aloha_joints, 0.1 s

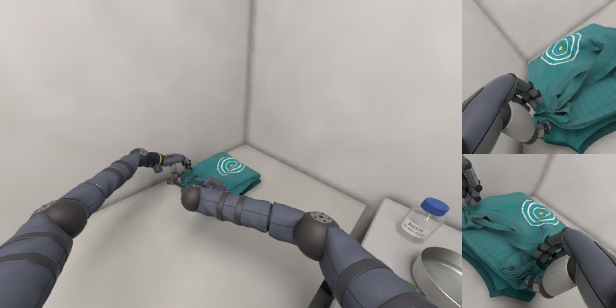R joints 72 -12 -89 65 18 -85 106, 619 163 907, 33 12 -94, 90 -36 26, 33, tips 17 21 125, 21 70 126, 4 69 125, -13 69 122, -28 71 110. L joints 68 39 -64 42 118 -47 -58, 743 321 906, 23 -24 -94, -75 57 -33, 31, tips 14 -23 124, 21 -69 125, 4 -68 126, -13 -69 122, -27 -70 109. Torso joints 680. Base. Head 8 32. Camera 139 13 1413, 84 12 -53, 14 -99 0
[1.192, 0.684, -1.125, 0.732, 2.055, -0.825, -1.011, 0.32, 0.014, -0.023, 0.124, 0.021, -0.069, 0.125, 0.004, -0.068, 0.126, -0.013, -0.069, 0.122, -0.027, -0.070, 0.109, 1.251, -0.209, -1.548, 1.143, 0.308, -1.484, 1.854, 0.34, 0.017, 0.021, 0.125, 0.021, 0.070, 0.126, 0.004, 0.069, 0.125, -0.013, 0.069, 0.122, -0.028, 0.071, 0.110, 0.680, 0.000, 0.000, 0.000, 0.140, 0.559]

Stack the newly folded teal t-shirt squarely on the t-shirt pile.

[1.208, 0.717, -1.153, 0.786, 2.021, -0.824, -0.943, 0.39, 0.015, -0.020, 0.124, 0.021, -0.074, 0.125, 0.004, -0.074, 0.126, -0.013, -0.074, 0.122, -0.027, -0.077, 0.110, 1.261, -0.203, -1.527, 1.166, 0.338, -1.485, 1.821, 0.40, 0.015, 0.019, 0.125, 0.021, 0.074, 0.126, 0.004, 0.074, 0.125, -0.013, 0.074, 0.121, -0.028, 0.076, 0.110, 0.680, 0.000, 0.000, 0.000, 0.140, 0.559]
